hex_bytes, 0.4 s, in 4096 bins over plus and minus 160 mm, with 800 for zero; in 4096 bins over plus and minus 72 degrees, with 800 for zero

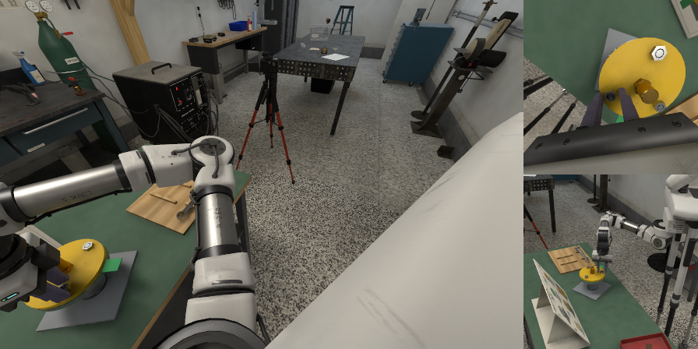R -409 439 134, 0 100 0, -61 0 80, 29. Base. Camera 575, 0 68 73, 100 0 0

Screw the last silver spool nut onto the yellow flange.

80080180480380A279BAB800800800
